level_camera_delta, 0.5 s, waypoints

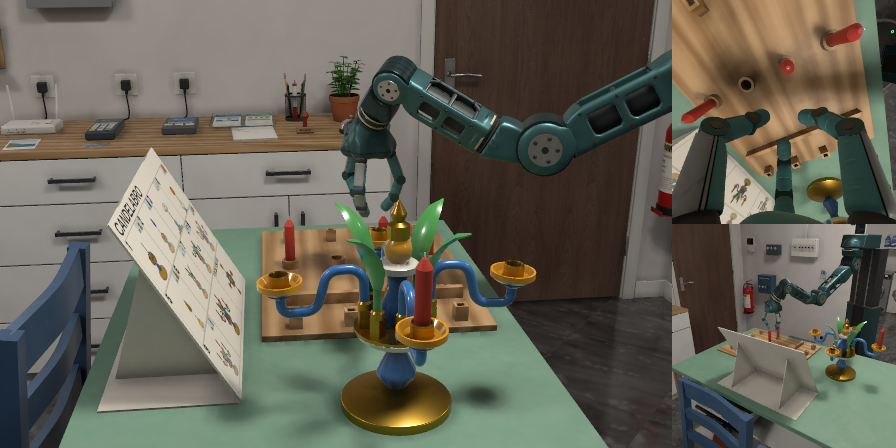R 57 420 1335, 2 100 1, 63 -1 -77, 40, tips 0 -28 153, 24 14 152, -25 14 152. Base. Camera 571, 0 32 95, 100 1 0

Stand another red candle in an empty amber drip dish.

R498501497500500500501t500499499i501500500m500500500 B491500483
